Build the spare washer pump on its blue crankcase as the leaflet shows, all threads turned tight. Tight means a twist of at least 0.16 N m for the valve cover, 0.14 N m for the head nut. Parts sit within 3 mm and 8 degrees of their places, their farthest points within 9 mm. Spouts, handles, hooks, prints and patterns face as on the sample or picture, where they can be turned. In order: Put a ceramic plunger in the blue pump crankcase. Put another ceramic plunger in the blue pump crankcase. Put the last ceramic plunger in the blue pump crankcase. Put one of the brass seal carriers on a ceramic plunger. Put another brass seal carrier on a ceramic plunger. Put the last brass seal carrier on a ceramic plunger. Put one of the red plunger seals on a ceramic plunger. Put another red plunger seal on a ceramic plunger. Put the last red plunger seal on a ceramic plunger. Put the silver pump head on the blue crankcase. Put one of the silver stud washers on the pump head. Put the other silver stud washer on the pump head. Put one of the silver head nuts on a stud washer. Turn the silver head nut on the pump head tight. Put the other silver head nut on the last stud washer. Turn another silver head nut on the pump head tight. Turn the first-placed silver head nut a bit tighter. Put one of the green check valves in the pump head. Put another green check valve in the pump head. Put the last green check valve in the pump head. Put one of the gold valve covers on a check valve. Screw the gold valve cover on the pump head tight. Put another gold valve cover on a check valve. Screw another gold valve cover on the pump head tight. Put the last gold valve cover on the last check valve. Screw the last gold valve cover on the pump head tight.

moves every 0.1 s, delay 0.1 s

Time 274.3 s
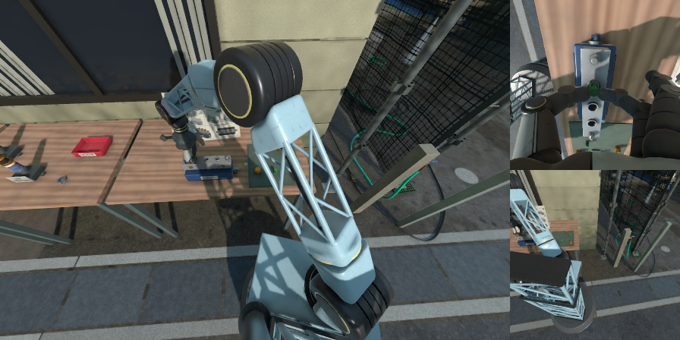C554 R418663389500600500494500600011t500480658i530595676m500515660r470595676e496538325

R501514500
R501512499
R501511499
R501510500
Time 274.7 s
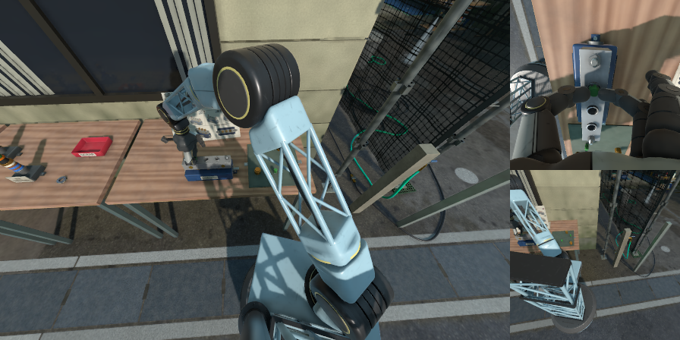C554 R418665389500600500494500600011t500480658i530595676m500515660r470595676e496538326

hold
R500510500t500510495m500484492
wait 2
R500507500
R500504500t500508497m500488495
R500502500t500503499m500495498
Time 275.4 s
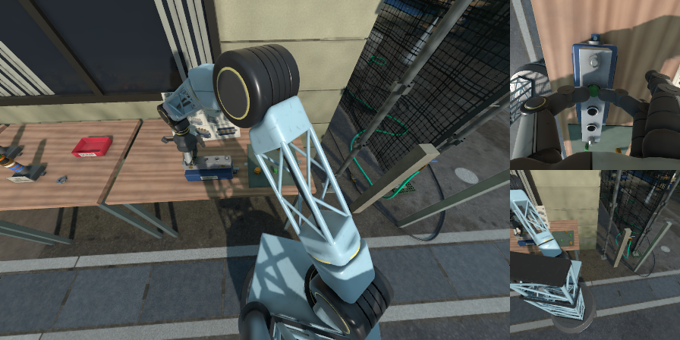C554 R418665389500600500494500600011t500480657i530595677m500515659r470595676e496539326

R500501499t500499500m500499500
R500500499m500501500
R501499499t500499500
R502494500t500498500m500502500
R506488500t500496500m500504500
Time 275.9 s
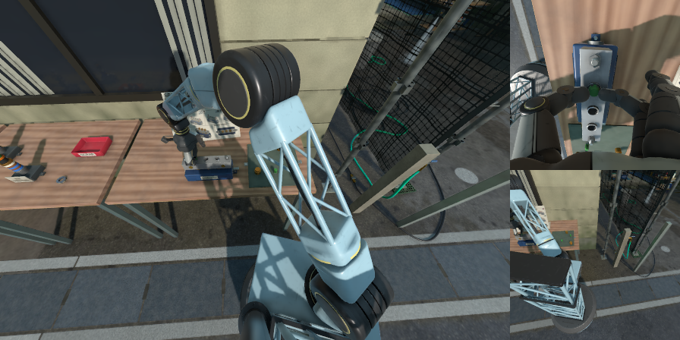C554 R419664389500600500494500600015t500478657i530595677m500516659r470595676e496538325

R519483500t500497500i500507496m500505500r500507497
R534481500i500517491r500516491
R547484500i500517490r500517491
R553490500i500516489r500516490
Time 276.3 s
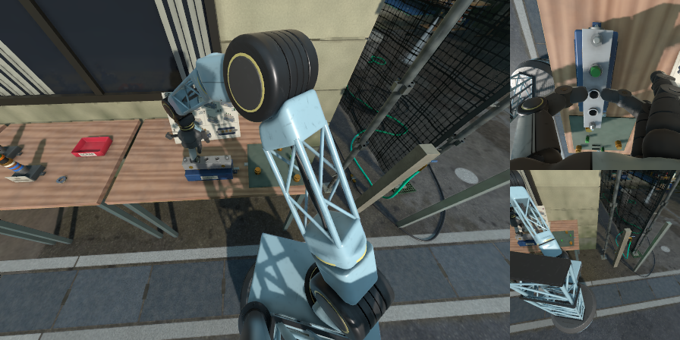C554 R431658389500600501494499600021t500476657i530609669m500520659r470608669e504531322

R556497500i500512491m500501501r500514490
R557501501i500511491r500511491
R557504500i500508494
R556506500
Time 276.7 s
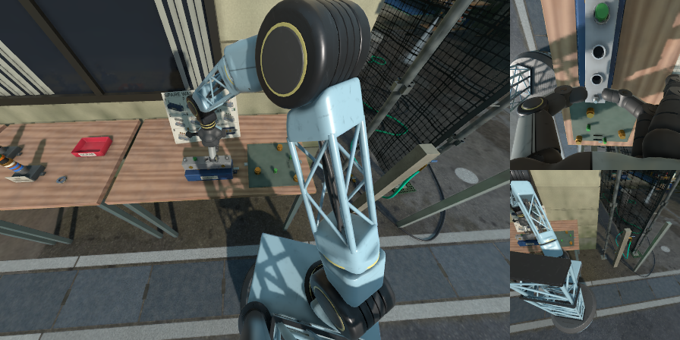C554 R453658389500600500494500600022t500476657i530622659m500521660r470623659e517523318

R556507500r500502498
R556509501
R556511501
R555512500
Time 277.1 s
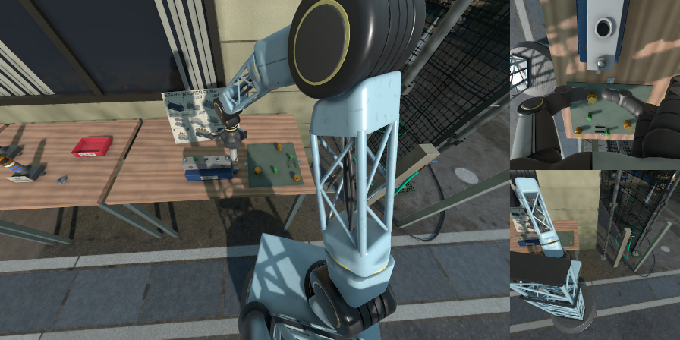C554 R476662389500600500494500600022t500476657i530625657m500521660r470624657e527519316

R555513500
R554515500
R554517500
R553519500
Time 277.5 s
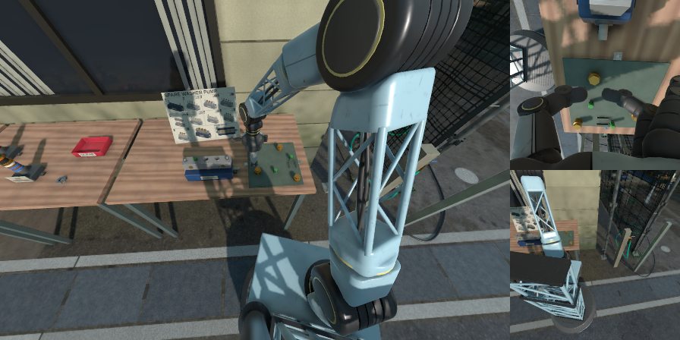C554 R498668389500600500494500600022t500476657i530625657m500521660r470625657e536517317

R552522500
R550525500
R543528500
R535529500
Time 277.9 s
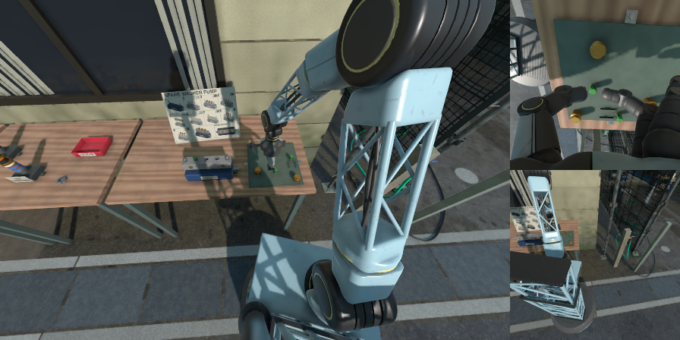C554 R518677390500600500494500600022t500476657i530625657m500521660r470625657e543519321

R521525500
R511518500
R503509499
R501503500
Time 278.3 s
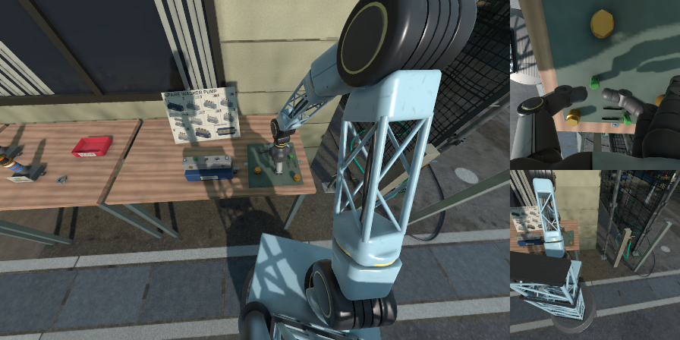C554 R524685390500600500494500600022t500476657i530624657m500521660r470625657e545523326

hold
hold
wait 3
R500506500
R500511500
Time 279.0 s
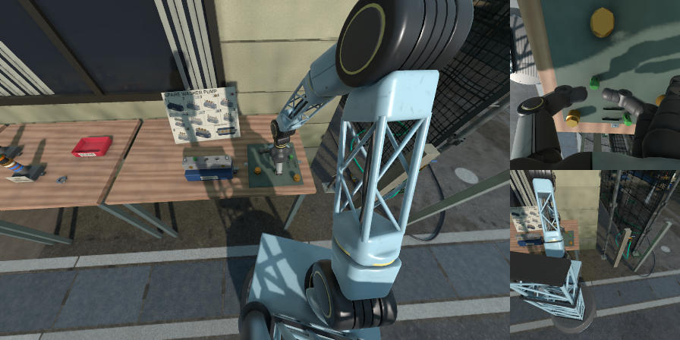C554 R524686390500600500494500600022t500476657i530625657m500521660r470625657e545523327

R500512500
R500509501t500502501m500498500
R500506500t500505501m500495500
R500505500m500495500
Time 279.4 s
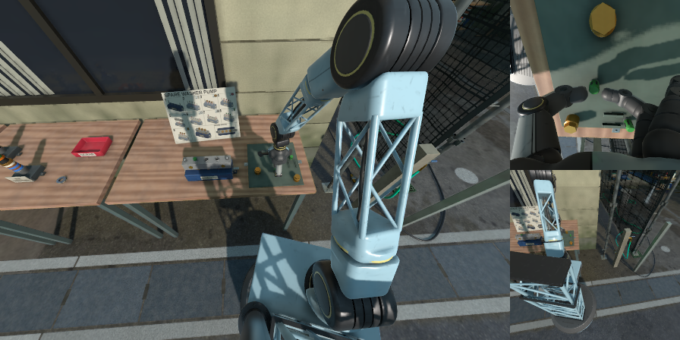C554 R524690390500600500494500600017t500478658i530624657m500518660r470625657e544525329

Rt500505500m500495500
Rt500504500m500495500
R500500500t500499499m500499499
Rt500501498i500498502m500495497r500497503
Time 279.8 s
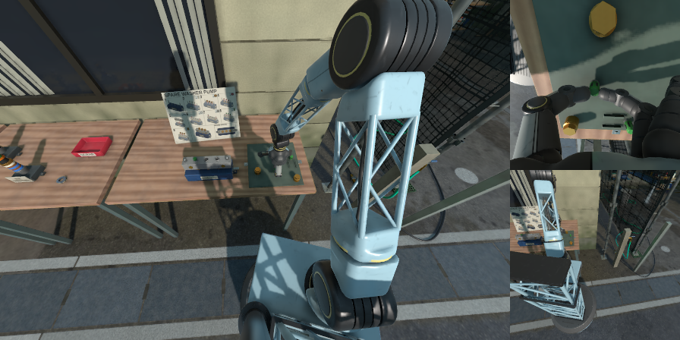C554 R524691390500600500494500600012t500480658i530624657m500516660r470625657e544525330

Ri500496503r500495504
Rt500503498i500496503m500495498r500494505
Ri500496503r500493506
Rt500504499i500493505m500494498r500494505
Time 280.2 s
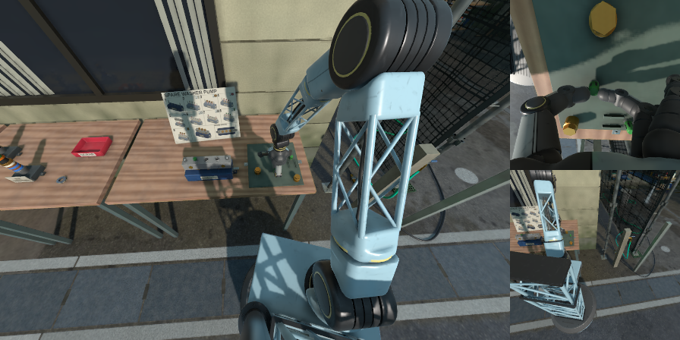C554 R524691390500600500494500600012t500480658i530619661m500515660r470618663e544525330

Rt500504498i500493505r500493505
R499497500t500505498i500493505m500493497
R497491500t500506497i500494504m500492496r500495503
R489481500i500494504m500491496r500495503
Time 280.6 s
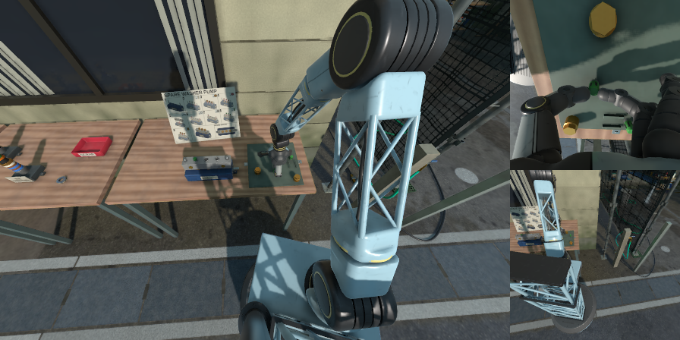C554 R523689390500600500494500600011t500480658i530612667m500515660r470611667e544525329

R478472500t500507497i500494504m500490495r500495503
R466467500i500495503m500489495r500495503e492487481
R457466500t500508496i500495503m500488494r500495503
R453466500t500509496i500495503m500487494r500495503
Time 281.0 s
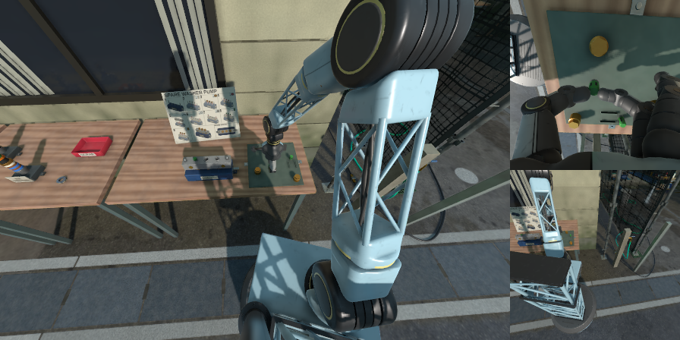C554 R511677390500600500494500600011t500480658i530605671m500515660r470605671e540520322

R450468500t500509495i500496503m500486493r500495503
R449470500t500510495i500496502m500485492r500496502
R449472500i500496502r500496502
R448473500t500511494i500496502m500484491r500496502
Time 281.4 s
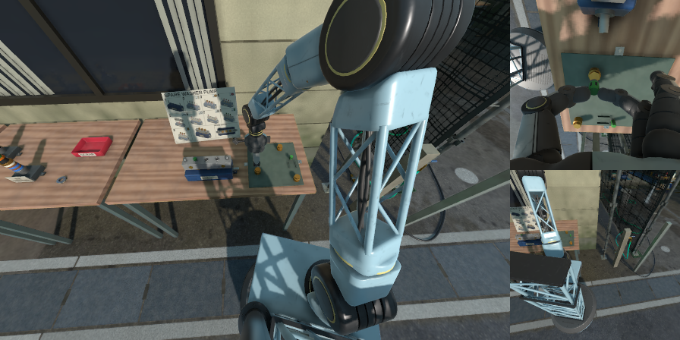C554 R491665390501600500494500600011t500481659i530600674m500515661r470600674e533517316

R447474501i500496502r500496502
R446476501
R446478501i500497501r500497501
R445480500
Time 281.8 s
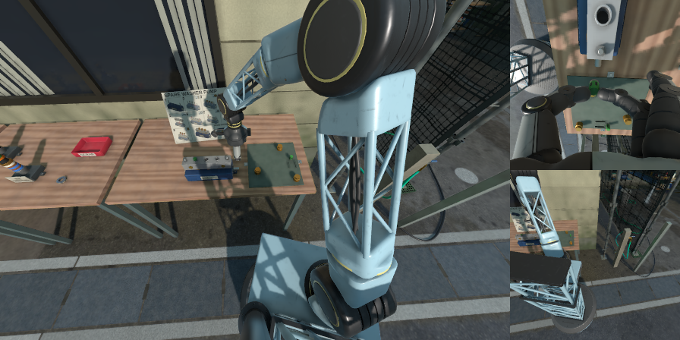C554 R466654390501600500494500600011t500481659i530596676m500515661r470596676e525518315

R444483500
R443488500
R443493500
R448503499
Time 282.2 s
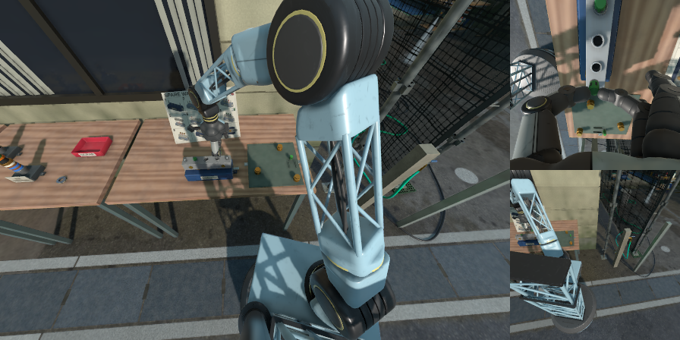C554 R443649390501600500494500600011t500481659i530595676m500515661r470595676e515523317

R456516499
R470523500
R485522501
R496514500
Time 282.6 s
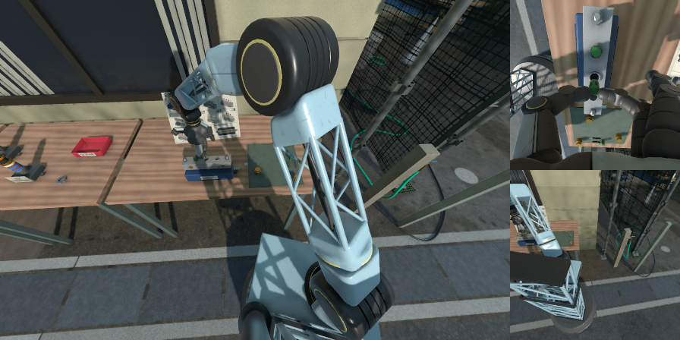C554 R433657389501600500494500600011t500481659i530595676m500515661r470595676e506530322

hold
hold
R500500500
hold
hold
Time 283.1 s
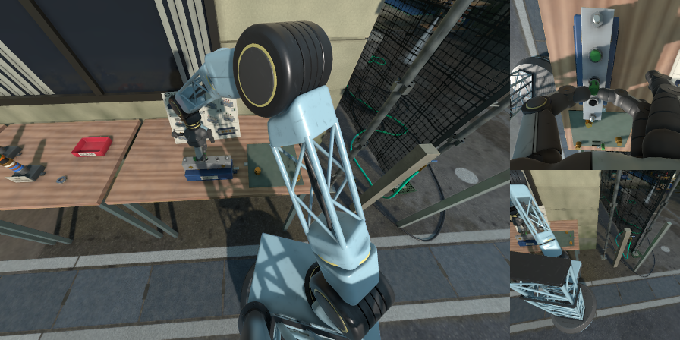C554 R432658389500600500494500600011t500481659i530595676m500515661r470595676e505531322

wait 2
R502502500
R502504500
R502505500
R501505500
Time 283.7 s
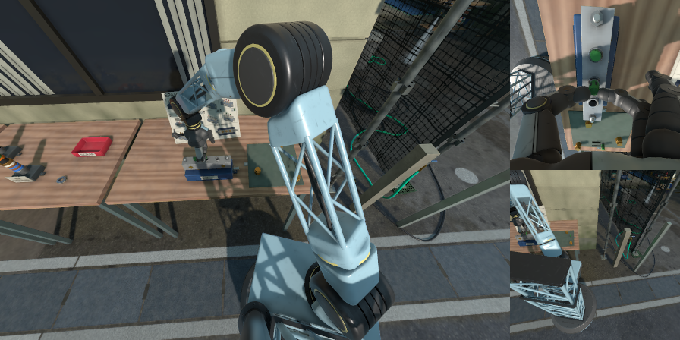C554 R433659389500600500494500600011t500481659i530595676m500515661r470595676e505531323

R501505499
R500506500
R500508500
R500511500
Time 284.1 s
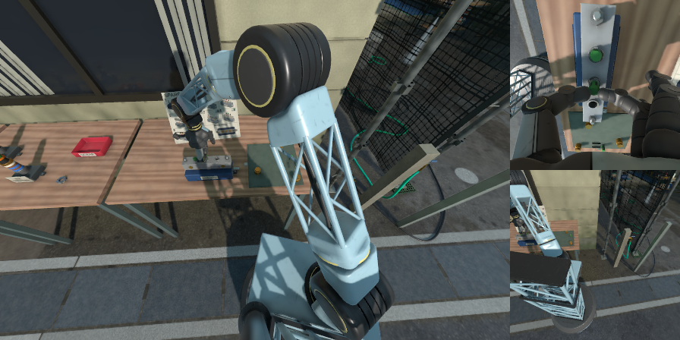C554 R433661390500600500494500600011t500481658i530595676m500515660r470595676e505531323

R500511500
R500513500
R500513500
R500513500
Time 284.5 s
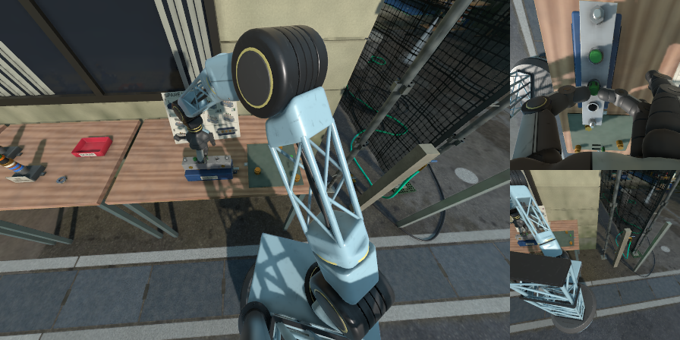C554 R433664390500600500494500600011t500481658i530595676m500515660r470595676e504533324

R500511500
R500510500
R500509500
R500510500
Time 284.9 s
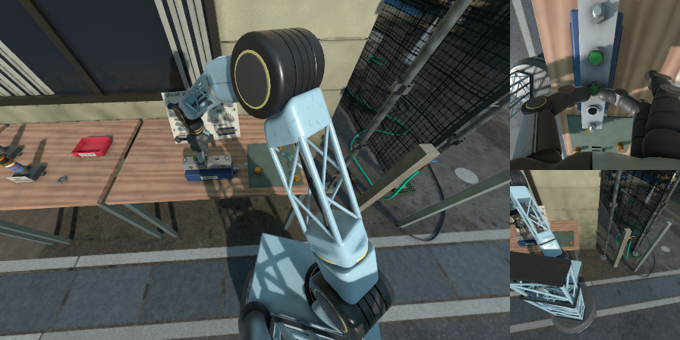C554 R432666390500600500494500600011t500480658i530595676m500515659r470595676e504533325

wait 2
R500511500t500517491i500503499m500474485r500503499
R500512500t500525484m500463472r500504499
R500513500t500527482i500501499m500461469r500502500
R500514500i500499500m500460469r500498501
R500515500i500498501
R500516500
R500517500
R500518500
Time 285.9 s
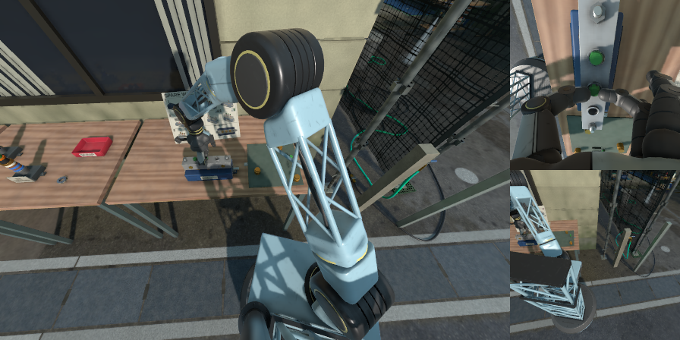C554 R432666390499600501494499600012t500481657i530595676m500516659r470596676e503533325

R500519500
R500520500
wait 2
R500514500
R500508500t500521488i500499500m500467479r500499500
R500504500t500507496i500499500m500487494
R500501500t500500499i500501500m500499500r500501500
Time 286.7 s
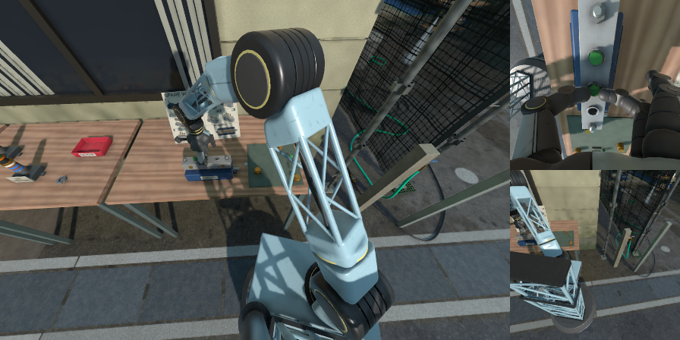C554 R433665390500600500494500600011t500481657i530594676m500515659r470595676e504533325

R500500500t500499499i500501500m500501500r500501500
R501499500
R503494500t500498500m500501500
R508488502t500496500m500503500
R523483505t500497500i500509495m500505500r500509495
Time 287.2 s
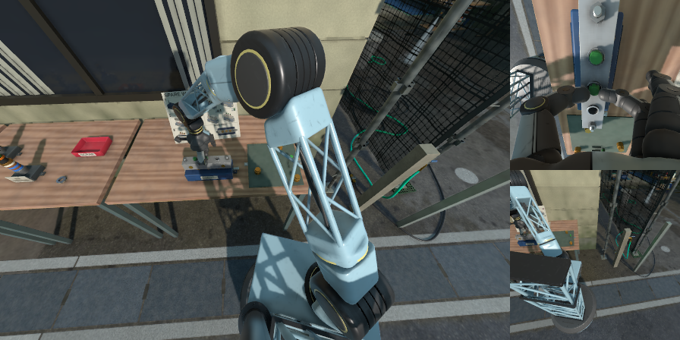C554 R434663390500600500494500600015t500478657i530596676m500517659r470596676e505532324

R539484508t500498501i500517491r500517490
R552489511i500517490m500503501r500520488
R557495512i500516489r500516489
R560501513i500511491r500512491
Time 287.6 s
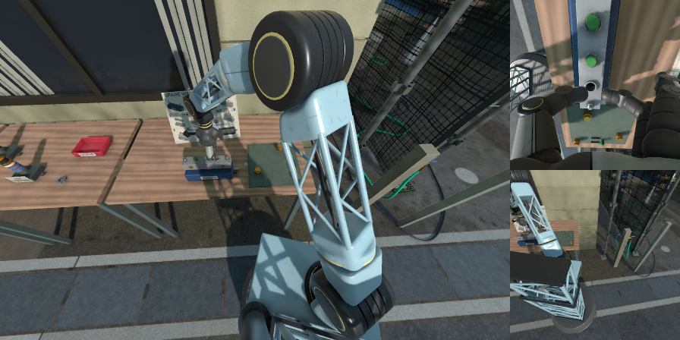C554 R449659393500600500494500600021t500476657i530612667m500521660r470614666e516525322

R560504513i500510492r500508493
R560507512r500506495
R559509512i500504497
R559510512
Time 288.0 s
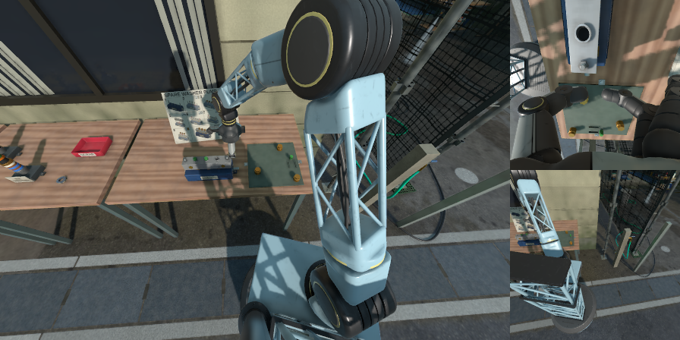C554 R474660398500600500494500600021t500476658i530624658m500521660r470624658e527522322

R558511513
R558512512
R557513512
R557514512
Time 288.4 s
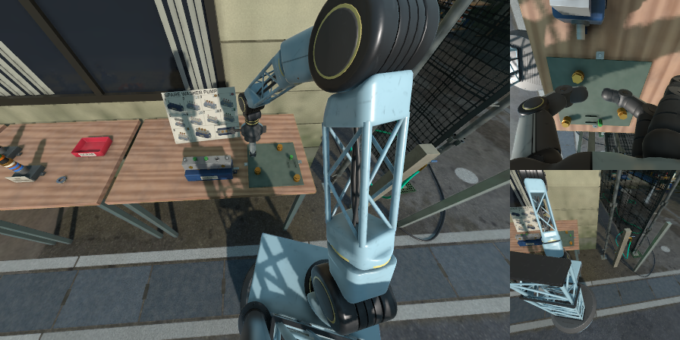C554 R500666404500600500494500600021t500476658i530625657m500521660r470625657e537522324

R557515512
R558516512
R558517511
R557519512
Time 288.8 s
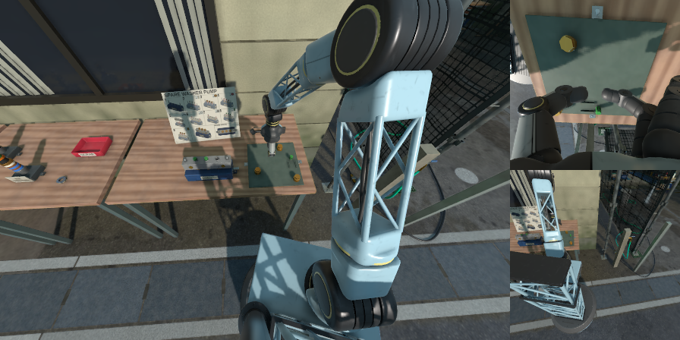C554 R520671408500600500494500600021t500476658i530625657m500521660r470625657e547524328

R555521512
R551523511
R545523509
R531520506
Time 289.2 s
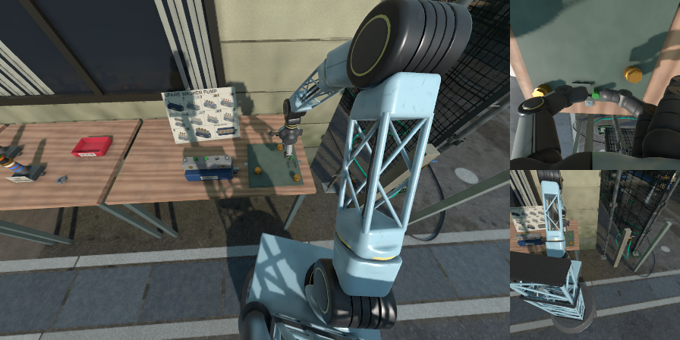C554 R542680413500600500494500600021t500476658i530625657m500521660r470625657e556529335

R518516503e513509509
R506509501501500500500e508505505
R502503500e503501501
hold
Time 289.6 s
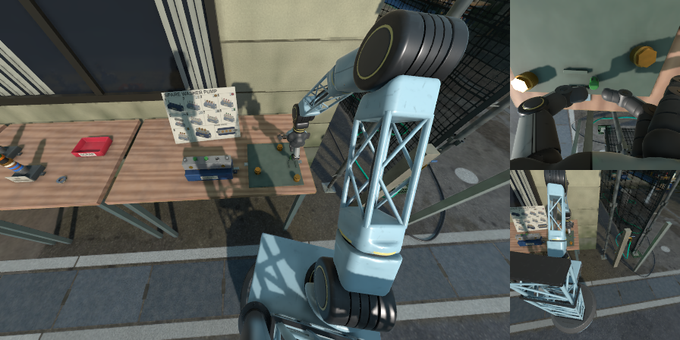C554 R548686414500600500494500600021t500476658i530625657m500521660r470625657e560532337

hold
hold
hold
hold
R500506500
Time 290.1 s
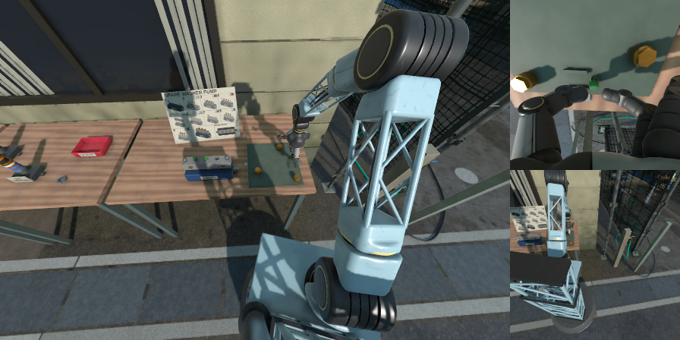C554 R549685414500600500494500600021t500476658i530625657m500521660r470625657e560531337

R500511499
R500513499
R500510500t500502500m500498500
R500507500t500505500m500495500
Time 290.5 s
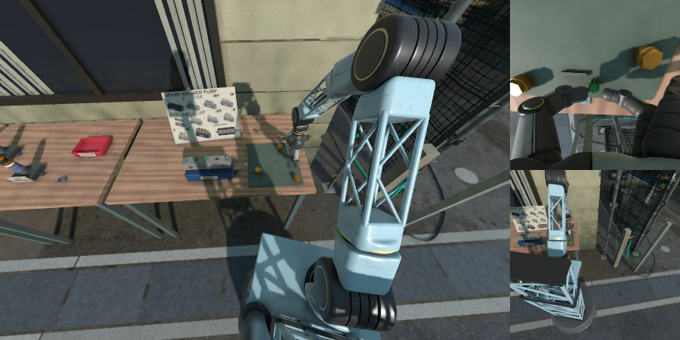C554 R549690414500600500494500600021t500477658i530625657m500521660r470625657e560534339

R500504500
R500502499t500504500m500495500
Rt500503500m500495500
Rt500499500m500498499
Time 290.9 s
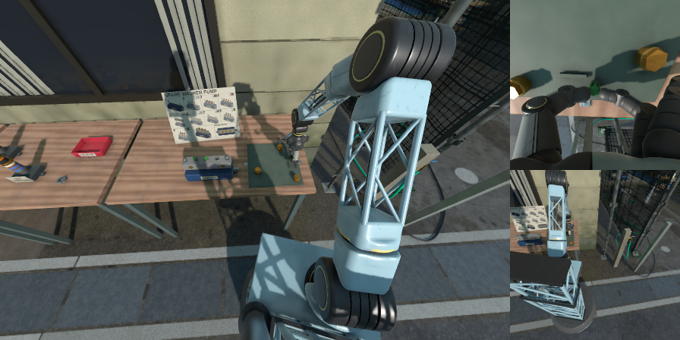C554 R549691414500600500494500600012t500481658i530625657m500516660r470625657e560534340

Rt500501498i500498502m500495497r500496503
Rt500503498i500496503m500494497r500493506
Ri500496504m500495498r500493506
Ri500497503r500494505
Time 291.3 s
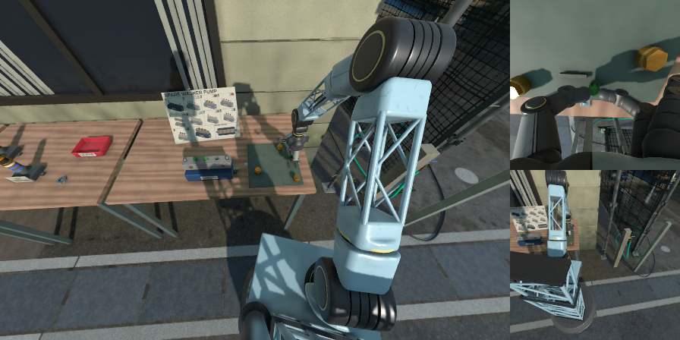C554 R549691414500600500494500600012t500480658i530621660m500515659r470619662e560534340

Rt500504498i500494504m500494498r500494504
Ri500496503r500495504
R500497500t500505498m500493497r500495504
R500490500i500502498m500492497r500495503
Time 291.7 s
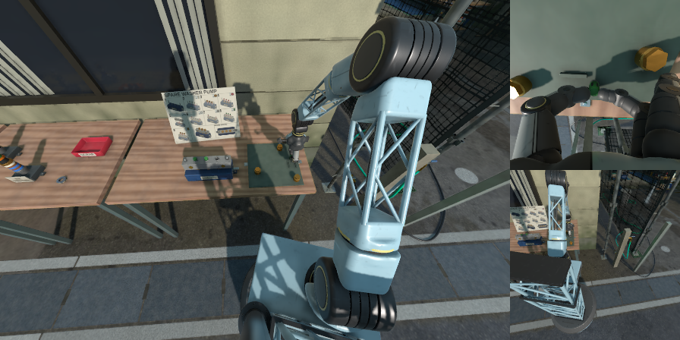C554 R549690414500600500494500600011t500480658i530612667m500515660r470612667e560534340

R497481500t500506497i500502498m500491496r500497502
R491472498t500507496i500502498m500490495r500497502
R479468495t500508496i500503498m500489494r500495503
R464468492
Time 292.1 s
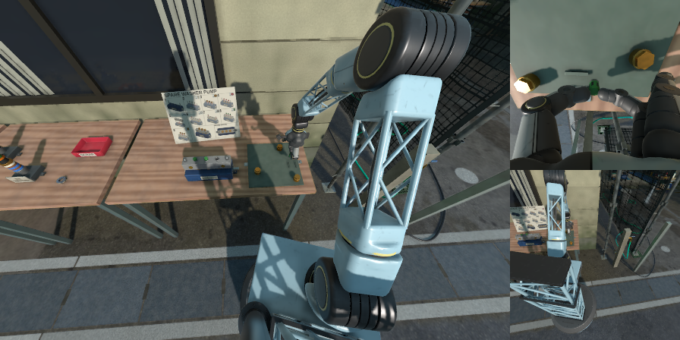C554 R543679413500600501494499600011t500481658i530610669m500515660r470607670e558529334

R453471490t500509496i500503498m500488494
R448474489t500509495m500487493r500496502
R447476488i500498501m500486493r500495503
R447477488t500510494m500485492r500494503
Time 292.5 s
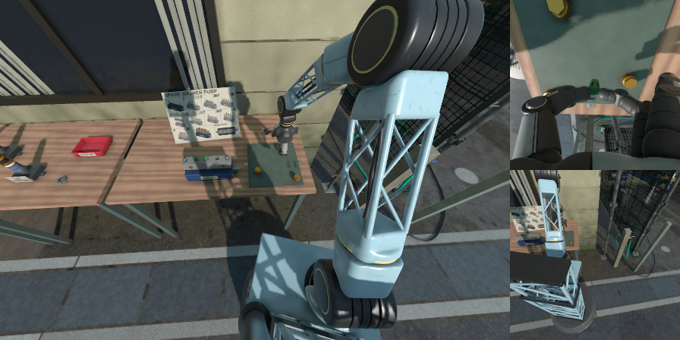C554 R522669408500600501494499600011t500481658i530611668m500515660r470602673e548523327

R446479487i500498501r500495503
R445480488i500495503m500484491r500496502
R445481487i500493504r500496502
R445482488
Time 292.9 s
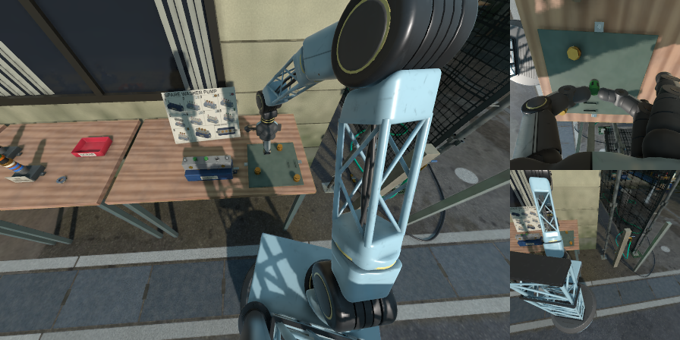C554 R500661403500600501494499600011t500481658i530605672m500515660r470597676e539520321

R445484487i500494503
R444485487i500494503
R443487487
R443488487i500495502r500499500
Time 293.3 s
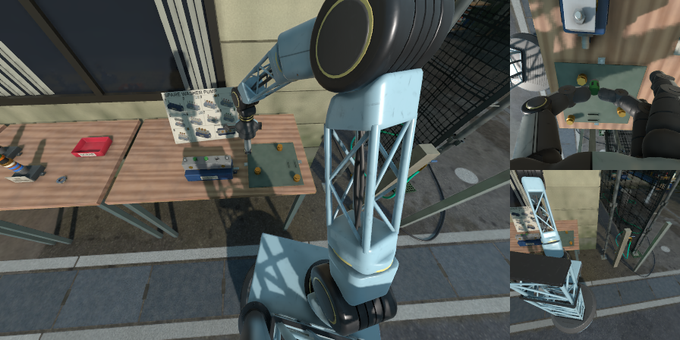C554 R480655398500600501494499600011t500481658i530599674m500515660r470596676e530519318

R443490487
R443493487i500496501
R445499487
R449507489
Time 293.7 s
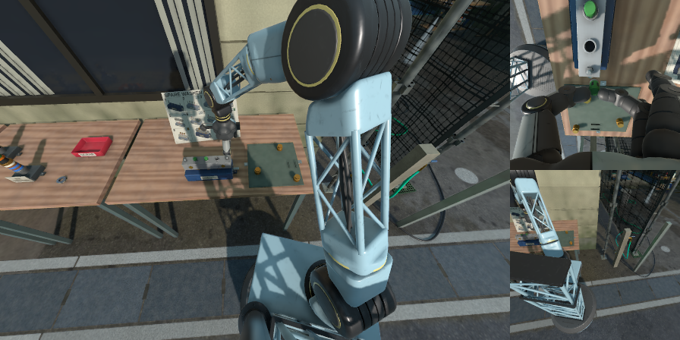C554 R457653393500600501494499600011t500481658i530594676m500515660r470595676e520522318

R461513491
R478516495
R492512498
R499506499
